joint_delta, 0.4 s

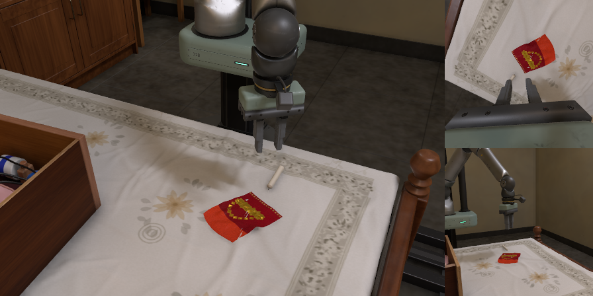R joints -42 40 -8 98 7 43 -8, 475 324 150, 0 0 -100, 63 -78 0, 28. Torso joints 290. Camera 1126 554 638, -72 -37 -59, -45 89 -1

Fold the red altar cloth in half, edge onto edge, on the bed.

R596595527400484504309500
